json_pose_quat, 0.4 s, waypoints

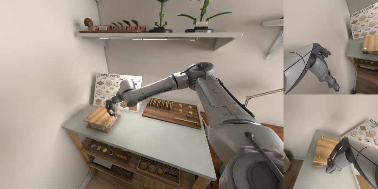R 659 -89 121, -12 19 -97, 90 44 -2, 3, tips 17 37 123, 19 65 123, 7 48 72, -11 45 64. L 604 302 378, 0 0 -100, -100 0 0, 104, tips 9 10 133, 25 -112 135, 6 -113 135, -11 -113 131. Base. Head -27 30. Camera 137 -40 558, 77 -39 -51, -45 -89 0
{"right": {"position": [0.659, -0.089, 0.121], "rotation": [0.102, -0.529, -0.841, -0.049], "gripper": 0.003, "thumb": [0.017, 0.037, 0.123], "index": [0.019, 0.065, 0.123], "middle": [0.007, 0.048, 0.072], "ring": [-0.011, 0.045, 0.064]}, "left": {"position": [0.604, 0.302, 0.378], "rotation": [0.000, 0.707, -0.707, -0.002], "gripper": 0.104, "thumb": [0.009, 0.010, 0.133], "index": [0.025, -0.112, 0.135], "middle": [0.006, -0.113, 0.135], "ring": [-0.011, -0.113, 0.131]}, "base": [0.000, 0.000, 0.000], "head": [-0.467, 0.528]}

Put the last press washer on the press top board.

{"right": {"position": [0.657, -0.052, 0.111], "rotation": [0.094, -0.501, -0.859, -0.055], "gripper": 0.000, "thumb": [0.016, 0.041, 0.121], "index": [0.019, 0.061, 0.122], "middle": [0.007, 0.047, 0.071]}, "left": {"position": [0.604, 0.302, 0.379], "rotation": [0.000, 0.707, -0.707, -0.001]}, "base": [0.000, 0.000, 0.001]}
